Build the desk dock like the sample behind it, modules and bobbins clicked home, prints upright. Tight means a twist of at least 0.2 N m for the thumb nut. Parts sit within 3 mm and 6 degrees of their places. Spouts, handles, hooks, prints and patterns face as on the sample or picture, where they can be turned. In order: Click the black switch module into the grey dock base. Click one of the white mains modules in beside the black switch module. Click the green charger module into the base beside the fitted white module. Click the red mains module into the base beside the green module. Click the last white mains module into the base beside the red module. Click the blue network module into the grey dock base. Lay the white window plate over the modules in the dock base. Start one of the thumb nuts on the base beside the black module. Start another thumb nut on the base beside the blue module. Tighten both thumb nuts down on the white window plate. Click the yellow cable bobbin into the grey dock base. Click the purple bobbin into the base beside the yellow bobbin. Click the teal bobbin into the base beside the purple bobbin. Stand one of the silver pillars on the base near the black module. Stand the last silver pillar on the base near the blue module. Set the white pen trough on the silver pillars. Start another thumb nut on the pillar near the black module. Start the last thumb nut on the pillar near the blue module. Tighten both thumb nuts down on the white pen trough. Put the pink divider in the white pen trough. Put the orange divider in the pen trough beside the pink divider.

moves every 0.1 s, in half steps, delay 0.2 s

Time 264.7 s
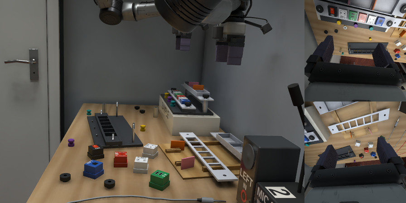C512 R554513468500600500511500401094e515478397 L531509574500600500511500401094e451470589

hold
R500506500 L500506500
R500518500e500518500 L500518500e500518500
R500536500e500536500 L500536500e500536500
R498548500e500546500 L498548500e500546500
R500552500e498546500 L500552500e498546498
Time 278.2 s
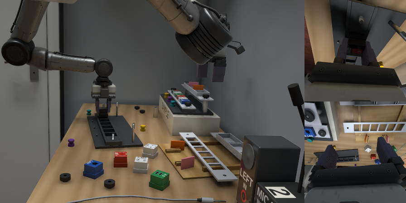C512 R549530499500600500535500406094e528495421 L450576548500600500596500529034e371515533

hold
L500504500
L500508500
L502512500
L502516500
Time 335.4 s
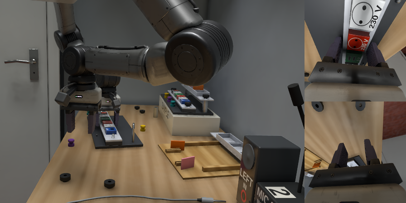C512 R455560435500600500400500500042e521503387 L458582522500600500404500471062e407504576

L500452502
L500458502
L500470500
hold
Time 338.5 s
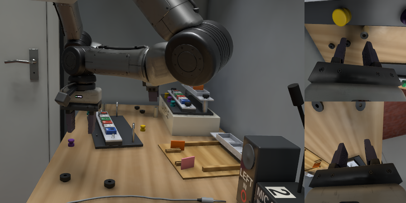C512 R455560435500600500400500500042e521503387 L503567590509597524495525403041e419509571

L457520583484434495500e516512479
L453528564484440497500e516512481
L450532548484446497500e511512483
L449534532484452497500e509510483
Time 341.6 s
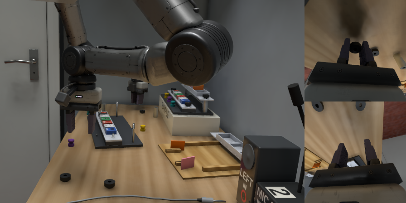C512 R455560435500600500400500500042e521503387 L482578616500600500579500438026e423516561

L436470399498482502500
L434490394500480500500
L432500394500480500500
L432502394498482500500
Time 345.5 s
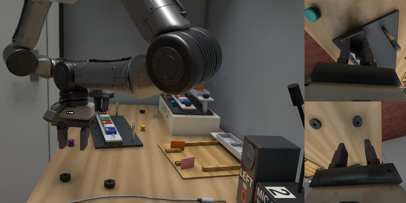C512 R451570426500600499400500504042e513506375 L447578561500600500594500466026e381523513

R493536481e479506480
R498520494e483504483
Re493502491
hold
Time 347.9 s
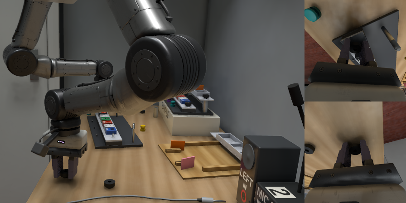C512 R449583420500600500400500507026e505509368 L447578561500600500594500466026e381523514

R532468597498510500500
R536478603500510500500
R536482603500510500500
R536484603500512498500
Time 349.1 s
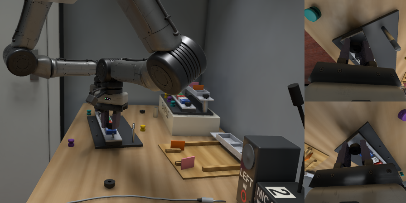C512 R469570479500600500403500526026e512511411 L447578561500600500594500466026e381523513

R502508502
hold
hold
R498504498
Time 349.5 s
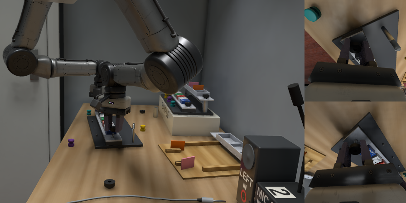C512 R471574483500600500404500526026e511512413 L447578561500600500594500466026e381523514

R498508498
R498512500
R500514500
R500510500e490506495
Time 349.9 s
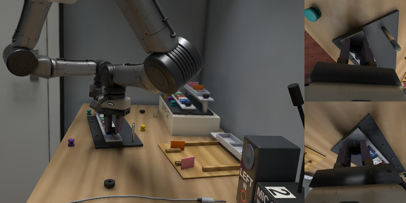C512 R470575482500600500404500526026e511512413 L447578561500600500594500466026e381523514

hold
hold
hold
hold
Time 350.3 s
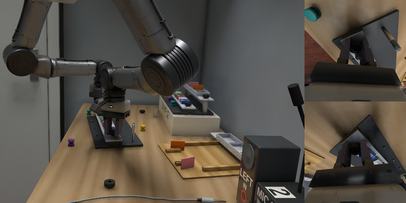C512 R470577482500600500404500526026e509513413 L447578561500600500594500466025e381523514

R500506500
R500512500
R500510500
hold
hold
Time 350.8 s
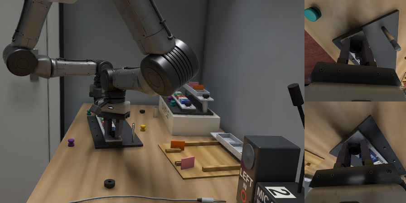C512 R470578483500600500404500526026e509513413 L447578561500600500594500466025e381523514

R500502500500548500500 L500502500502548500500
R500502500500596500500 L498502500502598500500
R500502500500616500500 L498500500500618500500
R500502500500618500500 L498500500500620500500
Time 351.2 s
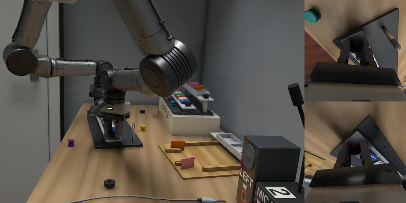C512 R470578483500600500408500539026e507515412 L447579561500600500589500454026e379522516

R500502500500618500500 L498500500500620500500
R500502500500612500500 L498500498500614502500e482456597
R500502500500586500500 L498500498500588502500
R500502500500556500500 L498500498500558500500
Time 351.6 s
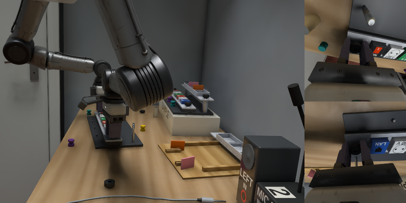C512 R470579483500600500469500595026e494522405 L447579561501600500522500402025e370513539

R500502500500542500500 L498500498500544500500
R500502500500540500500 L498500498500540500500
R500502500500540500500 L498500498500540500500
R500502500500544500500e462510495 L498500498500546502500
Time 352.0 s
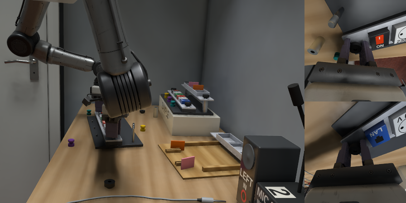C512 R470579483500600500517500599026e485525402 L447579561500600500472500404025e369507551

R500502500500570500500 L498500498500572500500
R500502500500600500500 L498500498500594500500
R500502500500614500500 L498500498500568500500
R500502500500618500500 L498500498500526500500
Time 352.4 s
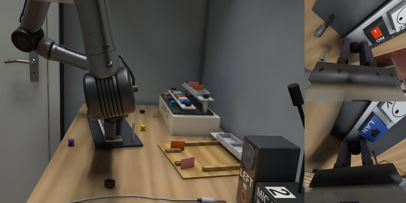C512 R470579483500600500552500585026e476528401 L447579561500600500438500422025e370502560

R500502500500618500500
R500502500500618500500
R500502500500618500500
R500502500500612500500
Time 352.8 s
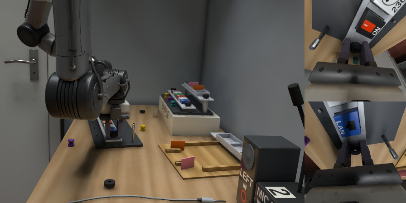C512 R470579483500600500599500517026e458530402 L447579561500600500417500444025e372498567

R500502500500584500500
R500502500500556500500
R500502500500542500500
R500502500500538500500
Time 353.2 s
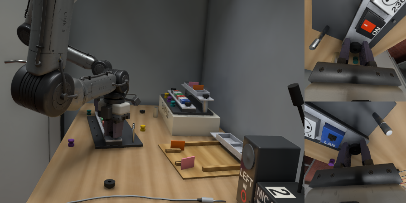C512 R470579483500600500583500444026e441528407 L447579561500600500417500444025e372498567

R500502500500538500500
R500502500500544500500
R500502500500570500500e460488523
R500502500500600500500e473492516
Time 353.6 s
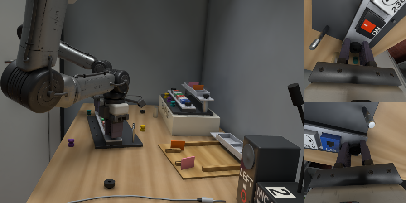C512 R470579483500600500565500424026e434526410 L447579561500600500417500444025e372498567

R500502500500614500500e496498502
R500502500500610500500e504500496
R500502500500584500500e504502496
R500502500500556500500e502502498
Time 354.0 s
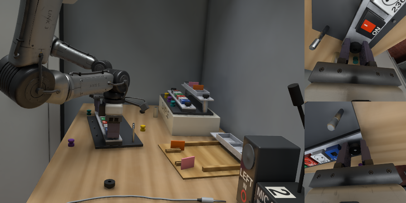C512 R470579483500600500512500401026e429525412 L447579561500600500417500444025e372498567

R500502500500542500500e500500500
R500502500500538500500e502500498
R500502500500538500500e500500500
R500502500500538500500e500500500
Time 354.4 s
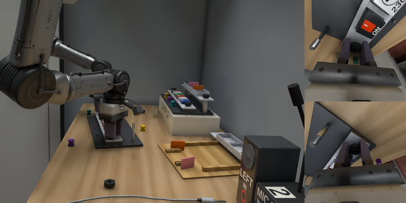C512 R470579483500600500454500411026e429525412 L447579561500600500417500444025e372498567

R500502500500538500500e502500498
R500502500500536500500e500500500
R500502500500536500500e502500500
R500502500500538500500e500500500
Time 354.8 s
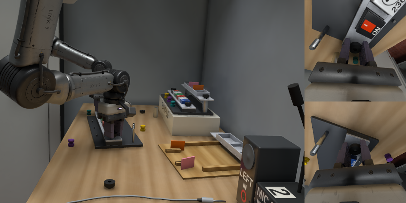C512 R470579483500600500433500426026e429525412 L447579561500600500417500444025e372498567

R500502500500538500500e500500502
R500502500500536500500e502502498
R500502500500524500500
R500502500500510500500
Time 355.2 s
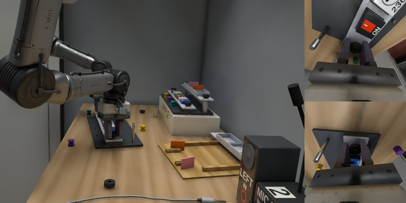C512 R470579483500600500415500447026e429525412 L447579561500600500417500444025e372498567

hold
hold
R500500500500500500500
hold
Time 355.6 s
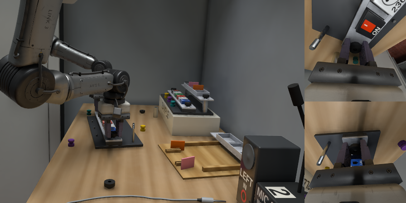C512 R470579483500600500408500460026e429525412 L447579561500600500417500444025e372498567

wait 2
R500500500500498500510 L498500498500500500510
R500500500500500500509 L498500498500500500509
R500500500500500500500
L500500500
R500500500
hold
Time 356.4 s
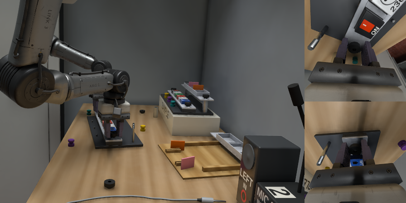C512 R470579483500600500408500461034e429525413 L446579561500600500417500444035e372498567

R498500500500488500500 L500500500500488500500
R500500500500444500500 L500500500500446500500
R502500500500402500500e573522462 L500500498500404500500
R502502496500382500500 L502502496500386500500
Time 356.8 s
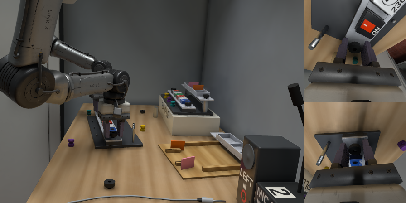C512 R470579483500600500410500457035e429525412 L446579561500600500419500442034e372498566

R502502496500378500500 L502502498500384500500e494554401
R500500500500378500500 L500500502500382502500
R502500500500378500500e600506478 L498500500500382502500
R500500500500378502500 L500500500502382500500
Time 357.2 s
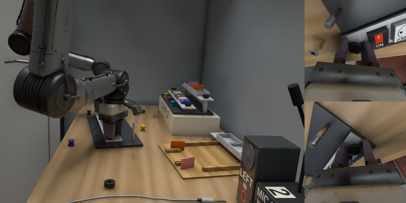C512 R470579483500600500467500405035e446529404 L447579561501600500482500402034e369508550

R502500500500380502500 L502500500502382500500
R500500500500380500500 L502500500500382500500
R500500500500380500500e594484503 L500502500500384500500
R500500500500378500500 L500502500502382500500
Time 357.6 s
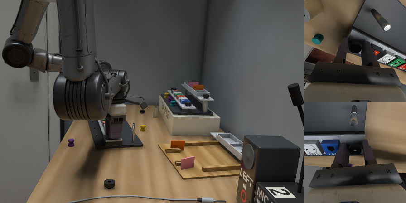C512 R470579483500600500554500416035e466529401 L446579561500600500565500424034e373518527

R502500502500380502500 L500500500502382502500
R500500500500380502500 L502500500500382500500
R500500502500378500500 L502500502500384500500
R500500500500378500500 L500500500500384500500
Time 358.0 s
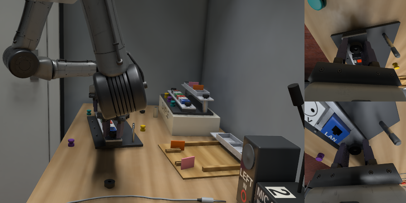C512 R470579482500600500599500489035e485525403 L446579561500600500600500501034e386524506

R500500502500378502500e576462534 L500500500502382502500e558502456
R500498502500380502500 L500500500502382502500e521500486
R500498502500380500500 L500498504502394500466e506500496
R498500502500380500500 L500498502500436500500
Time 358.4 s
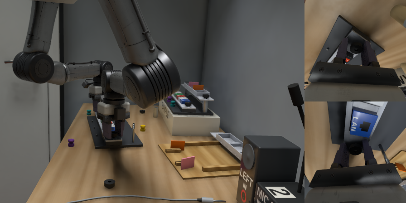C512 R470579482500600500570500571035e501518408 L447579560500600499564500577034e402526492

R500500500500378500500 L502500500500478500500e500500500
R502498500500378500500
R500498502500380502500
R498500500500380502500 L498500498
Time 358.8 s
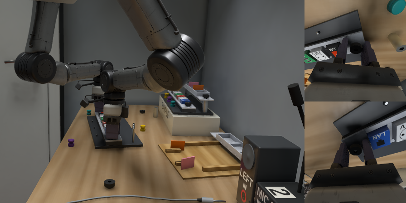C512 R470579482500600500488500599035e514509418 L447579561500600500519500598032e404526492

R500500500500380500500
R500500500500378500500
R500500500500378500500
R498500498500380500500
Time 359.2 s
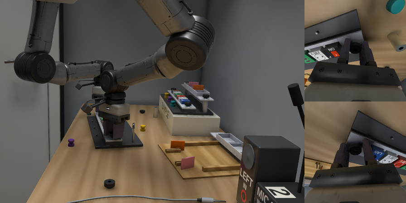C512 R470579483500600500415500553035e522498430 L447579561500600500519500598025e403526492

R498500498498390500466
R500500500498434500500
R500498500500476500500
hold
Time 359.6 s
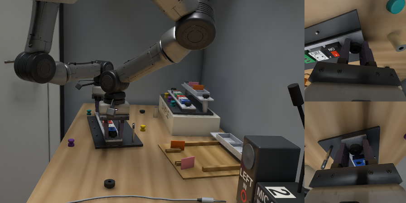C512 R470579483500600500405500469035e525486444 L447579561500600500519500598025e403526492

hold
hold
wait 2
R500500500500552500500e494560427 L498500498500548500500
R500500498500602500500e483592390 L498500498500596500500
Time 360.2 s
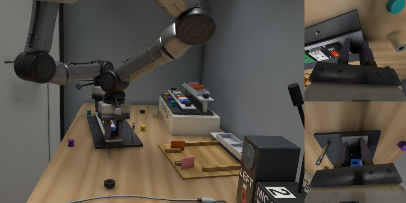C512 R470579483500600500409500459026e525485445 L447579561500600500519500598025e403526492

R500500498500624500500 L498500498500618500500
R500500498500624500500 L498500500500618500500
R500500498500626500500 L498500500500620500500e421480590
R498500498500626502500 L498500500500620500500
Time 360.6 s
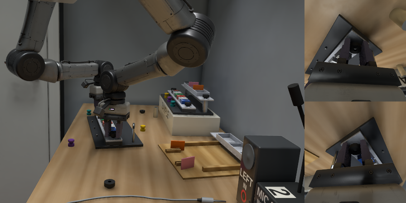C512 R470579483500600500401500514026e522498430 L447579561500600500568500573025e391525501

R498500498500624500500 L498500498500620500500
R498500498500624500500 L498500498500620500500
R498500500500624502500 L498500498500618500500
R498500500500624500500 L498500498500618500500
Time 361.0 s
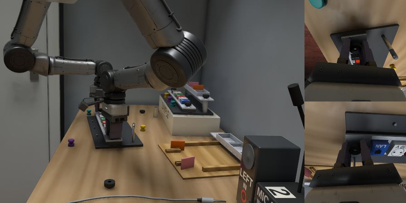C512 R470579483500600500450500587026e514509418 L447579561500600500600500495025e376520521

R498500500500626500500 L498500498500620500500
R498500500500626500500 L498500498500620500500
R498500500502624500500 L498500498500620500500
R498500502502624500500 L498500498500620500500
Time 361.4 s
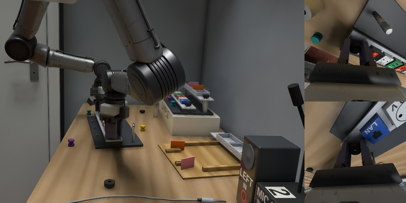C512 R470579483500600500536500593026e502518409 L447579561500600500560500420025e370511543

R498500502500626500500 L498500498500620500500
R498500502500626500500 L498500500500618500500
R500500502502624500500 L498500500500618502500
R500500502502624500500 L498500500500612502500
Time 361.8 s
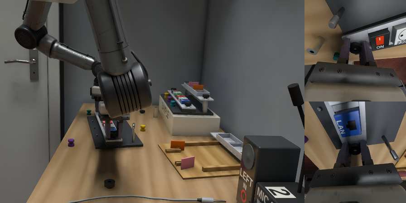C512 R470579482500600500596500530026e486525403 L447579561500600500478500403025e371500564

R500500502500626500500 L498500500500572500500
R500500502500624500500
R500500502500624500500
R500500502500626500500e406498517
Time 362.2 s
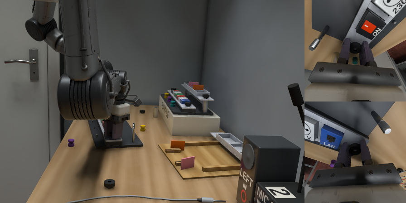C512 R470579482500600500576500435026e466529401 L447579561501600500417500444025e377492577

R502500502500626500500
R502500500500624500500
R502500500500622500500e417484532
R502500500500620500500e429482533
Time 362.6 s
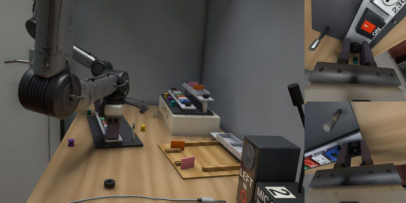C512 R470579483500600500496500400026e446529405 L447579561500600500417500444025e377492577

R500500498500618500500e443482530
R500500498500616500500e469490518
R500500498500580500500e492498505
R500500498500534500500
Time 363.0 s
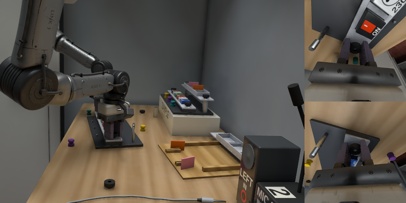C512 R470579483500600500422500438026e431525411 L447579561500600500417500444025e377492577

hold
hold
L498500500500500500500
hold
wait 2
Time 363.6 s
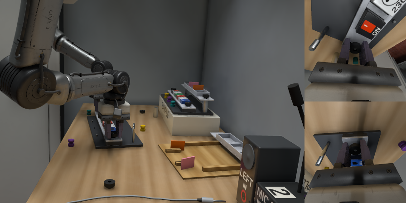C512 R470579483500600500409500459026e430525412 L447579561500600499417500445025e377492577

R500500498498500500510 L498500500500498500510
R500500498498500500509
hold
hold
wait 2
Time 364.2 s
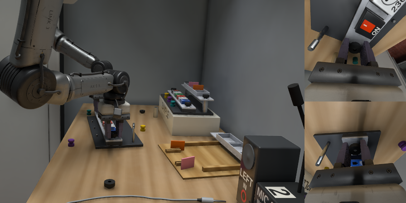C512 R470579483500600500409500459026e430525412 L446579561500600499417500444030e377492577

R498500500500490500500 L502500500502490500500
R498500500500446500500 L502500500502448500500
R500500500500402500500e573522462 L500500498500404500500
R502500498500382500500 L500500498500384500500
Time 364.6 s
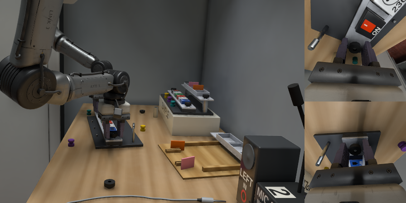C512 R470579483500600500410500457035e430525412 L446579561500600500419500442035e377492577

R502500498500378500500 L500500500500382500500
R500500500500378502500e597510472 L500500500500382500500e477550414
R500500500500380502500 L500500500500382500500
R502500498500380502500 L500502498500382500500
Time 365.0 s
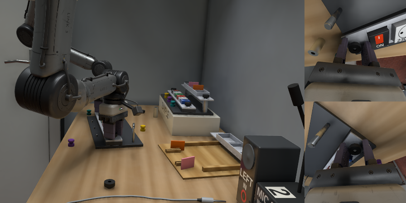C512 R470579483501600500468500405035e447529404 L447579561500600500483500402035e372500564

R500500500500380502500 L500500500500384500500
R500500502500378500500e596488498 L500500502502384500500
R502500500500378500500 L500500500502382500500
R502500498500380500500 L502500498500382500500
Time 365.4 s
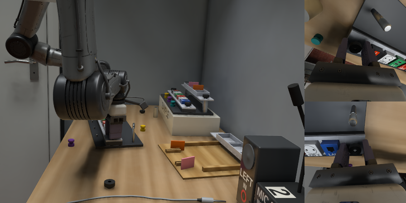C512 R470579482500600500544500410035e466529401 L446579561500600500556500417035e369511544

R500500500500380502500 L502500500500382500500
R500500502500378502500 L500500502500382500500
R502500502500378502500e584468527 L500500500500382500500
R500498500500380500500 L500500500502384502500
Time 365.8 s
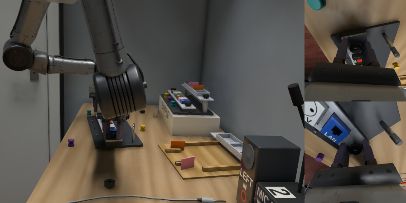C512 R470579482500600500599500489035e485525403 L446579561500600500600500500035e376520521

R500498500500380500500 L502500500502384502500
R500500502500378502500 L502500500502384500500
R500500502500378502500 L502500500500394500465
R500498502500378500500 L502500500500434500500e549502466
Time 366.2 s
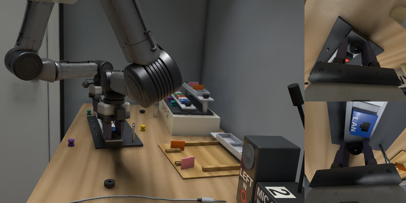C512 R470579482500600500570500571035e502518409 L446579561500600500564500577035e391526501

R500498502500380500500
R498500502500380500500
R500500498500380502500
R500500498500378502500
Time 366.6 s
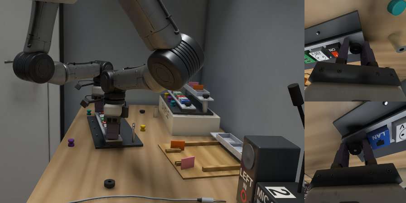C512 R470579483500600500488500599035e514509418 L446579561500600500518500598026e402526493

R500500500500378500500
R500500498500380500500
R500498498500380500500
R500498498500380500500
